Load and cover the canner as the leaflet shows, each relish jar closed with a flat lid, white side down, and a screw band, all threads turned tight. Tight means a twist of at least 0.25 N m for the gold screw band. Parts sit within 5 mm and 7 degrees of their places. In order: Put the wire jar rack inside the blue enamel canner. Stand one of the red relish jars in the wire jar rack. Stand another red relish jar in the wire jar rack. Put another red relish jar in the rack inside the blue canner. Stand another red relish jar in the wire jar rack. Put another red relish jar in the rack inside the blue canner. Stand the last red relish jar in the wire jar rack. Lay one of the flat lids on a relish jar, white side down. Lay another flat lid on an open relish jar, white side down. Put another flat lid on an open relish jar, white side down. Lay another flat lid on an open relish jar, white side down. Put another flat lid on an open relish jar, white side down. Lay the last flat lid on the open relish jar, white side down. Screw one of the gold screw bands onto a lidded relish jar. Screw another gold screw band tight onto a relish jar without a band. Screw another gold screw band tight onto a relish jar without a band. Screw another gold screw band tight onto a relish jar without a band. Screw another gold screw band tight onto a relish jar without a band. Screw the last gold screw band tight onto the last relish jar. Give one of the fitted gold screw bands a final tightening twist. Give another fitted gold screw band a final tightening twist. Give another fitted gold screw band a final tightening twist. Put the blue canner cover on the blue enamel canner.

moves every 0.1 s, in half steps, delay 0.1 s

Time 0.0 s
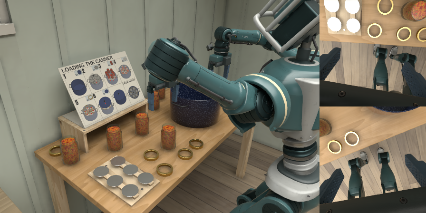C526 R568608538500600500575500566110e637566568 L503610472499600499575501566110e502542398

hold
R500504500 L500504500
R500518500e500516500 L500516500e500516500
R500534500e500534500 L500534500e500534500
R500546500e500544500 L500546500e500544500
R500552500e500548502 L500552500e498544502
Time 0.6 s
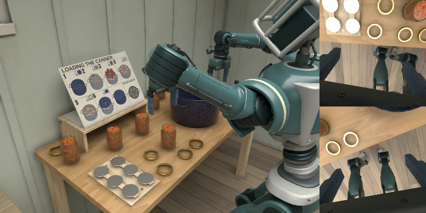C526 R568614538500600500575500566110e637570568 L503615472499600499575501566110e502546398

R500546500e500544502 L500546500e498540502
R500538500e500536500 L500538500e500538500
R500536500e500536500 L500536500e500538500
R500534500e500536500 L500534500e500536500
R500534500e500536500 L500534500e502536500
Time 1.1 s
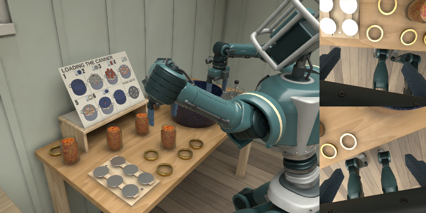C526 R568627538500600500575500566110e637583568 L503628473499600499575501566110e501559398

R500532500e500536498 L500534500e502538498
R500524500e498530498 L500524500e502534498
hold
hold
L500500500
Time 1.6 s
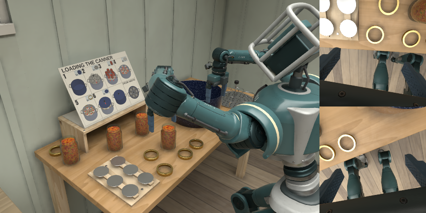C526 R568631538500600500575500566110e637589568 L503633473499600499575501566110e502566398

hold
hold
B501500501
B509502505
B523505512
B537507519
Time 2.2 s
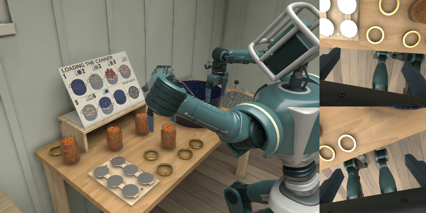C526 R566631539499600500574500567110e631589571 L501633473499600499575501567110e499566399

B547509525
B554511529
B556512530
B552511528
B544510524
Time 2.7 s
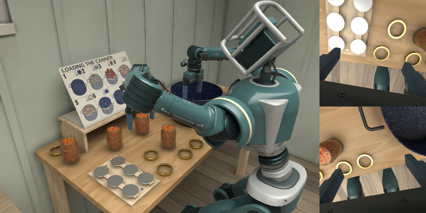C526 R533632550500600500567500574110e594589589 L475633477500600499567501574110e481566404

B533507518
B519504510
hold
hold
hold
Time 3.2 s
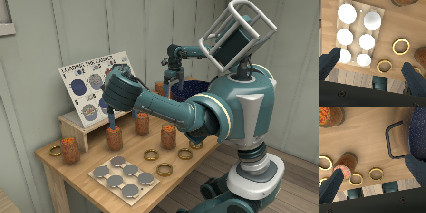C526 R518632553500600500564500577110e581589593 L463633478500600499564501577110e475566405

hold
hold
hold
R510502517500504500500 L509490511502510502500
R520504540500510500460 L519478526506522503500
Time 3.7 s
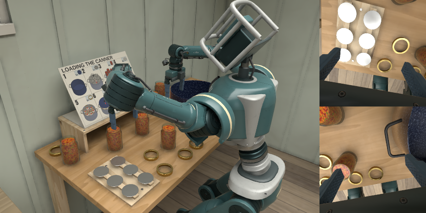C526 R519632553500600500564500577110e582589594 L464633478499600499565501576110e475565405

R535504568500516500460 L534462544507538507500
R549506590500522500460 L544450557511552509500
R558508601500526500460 L553442568513562509500
R563508605500526498466 L559438574515566508500
R566506603500526498500e590512507 L560436577517566506500
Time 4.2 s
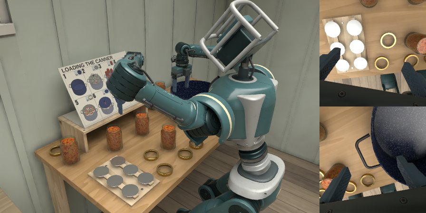C526 R529633573499600500576501565079e599593598 L474622491495599509589500545110e477560411

R570508602502526500500e586512501 L561436575518566504500
R574508600502528500500e587510495 L563436575518568500500
R576508596500528500500 L565436575518568498500
R579506593500528500500 L559440568516562498500
R583508591500528498500 L554446560514556497500e492500554
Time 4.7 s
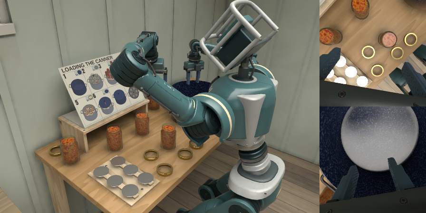C526 R551635603499600500591501541054e627598597 L493603514507596527597500476110e477554426

R587508589502528498500 L543458547511544495500e489508545
R590508586502528498500 L527474531506528497500e482518536
R592506584502528500500 L513488513504514498500e484518520
R594508580500528500500
R599508577500528500500 L500500500
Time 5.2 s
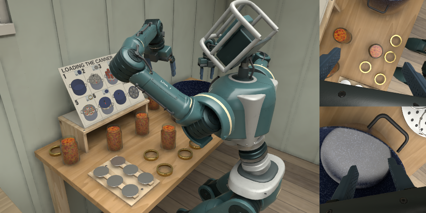C526 R577638627500600500599500515054e642601592 L502595523518594530586500449110e474557434

R601510573502528498500
R601512569502528498500
R604516567500528498500
R606520563500526500500
R605522557502526500500
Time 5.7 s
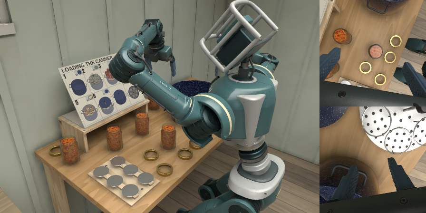C526 R605641647500600499599500488054e650603588 L502595523518594530586500449110e474557434

R603520553502526498500
R594518546500522498500
R573514536502516500500
R548510525502512500500
R525504513
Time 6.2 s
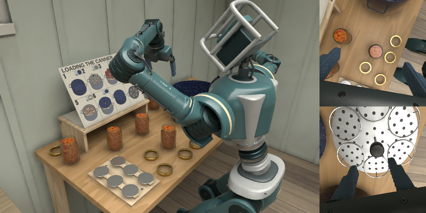C526 R630646659499600500595501468054e650604587 L502595523518594530586500449110e474557434

hold
hold
hold
R496518502
R494536503
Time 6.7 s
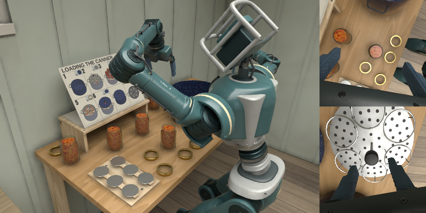C526 R632647660500600500594500467054e650604587 L502595523518594530586500449110e474557434

R496552502
R498558502
R500550500
R500532500
R500516500
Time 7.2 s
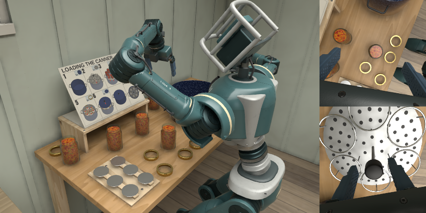C526 R631659660500600500594500467054e650605587 L502595523518594530586500449110e474557434

hold
R500500500
R500500500500500500464
hold
hold
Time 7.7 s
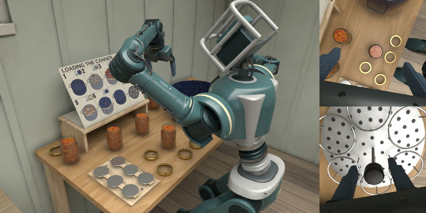C526 R631662660500600500594500467047e650606587 L502595523518594530586500449110e474557434

hold
hold
hold
hold
hold
R500480500
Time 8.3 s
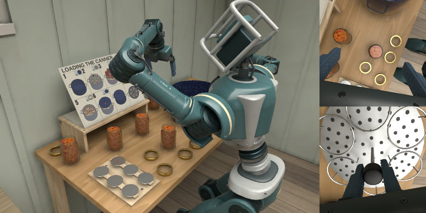C526 R631662660500600500594500466029e650606587 L502595523518594530586500449110e474557434

R498458500
R494428497
R493402493
R487388491500502500500
R481392488
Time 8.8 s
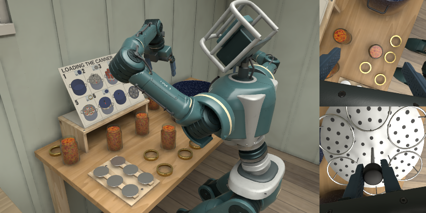C526 R630644659501600500594499466029e650604588 L502595523518594530586500449110e474557434

R483418490502502502500e487480505
R489446493
R493462493
R493464493
R491462493
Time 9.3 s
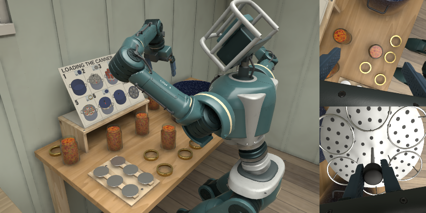C526 R627625657500600500594500465029e646600590 L502595523518594530586500449110e474556434

R489462493e490480503
R481460488500502500500e496468498
R474460481e505462490
R468458475502502500500e507462491
R463460470e507466489
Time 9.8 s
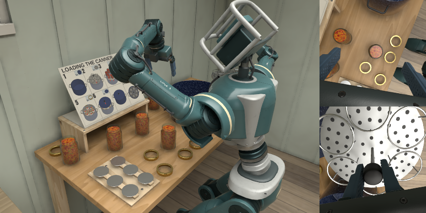C526 R622616653500600500593500464029e645594589 L502595523518594530586500449110e474557434

R442466454500504500500e509474487
R420474435500506500500e507480493
R409484428500506500500e502490496
R407494426500506500500e496496502
R407498426500508500500e485500508
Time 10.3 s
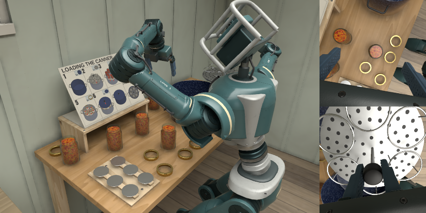C526 R600610636501600501591500458029e647588587 L502595523518594530586500449110e474557434

R405496426500508502500e477496512
R405496426500506502500e473482509
R407496426500506500500e467472509
R405496426500506500500e459462508
R403496426500506502500e453456505
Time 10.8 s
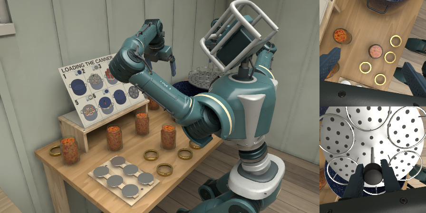C526 R574610616501600501588500452029e639582590 L502594523518594530586500449110e474557434

R411498430500506502500e449458505
R418500437500506500500e447462503
R437500451e456472501
R457500467500502502500e470482501
R478500484
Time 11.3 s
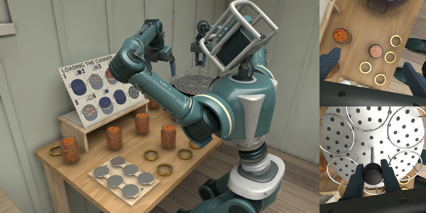C526 R555611601501600500585500448029e628574590 L502595523518594530586500449110e474557434

hold
hold
hold
R500512502498500500500
R500534502
R500560502
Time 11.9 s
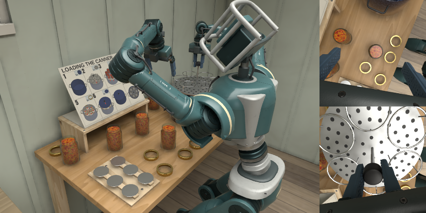C526 R554612600500600500585500448029e627574591 L502595523518594530586500449110e474557434

R500578500
R502588500e509530509
R502588500e507530509
R500590498e505536511
R500590498e503536510
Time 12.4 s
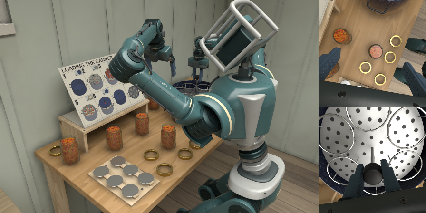C526 R554634601500600500585500448029e629582593 L502595523518594530586500449110e474557434

R500582498
R500568500
R502552498e501528506
R502536498
R500514500
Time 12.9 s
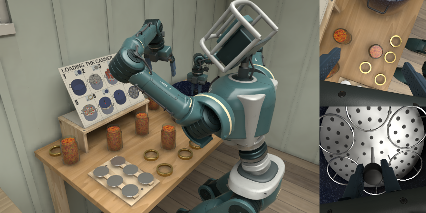C526 R554657601500600499585500448029e628592596 L502595523518594530586500449110e474557434

hold
hold
R500498500
hold
hold
R500498500500500502500
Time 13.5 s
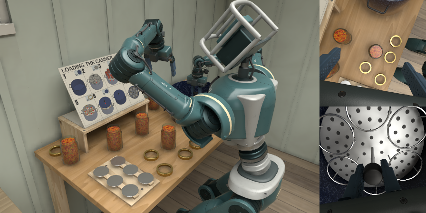C526 R554658601500600499585500448029e628592596 L502595523518594530586500449110e474557434

R500508500
R500516500
R500512498
hold
hold
R500498500
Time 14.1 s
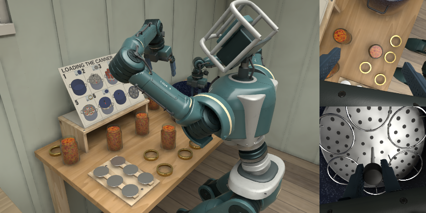C526 R554661601499600499585500448029e628592596 L502595523518594530586500449110e474557434

hold
hold
hold
R500500500500500500521
hold
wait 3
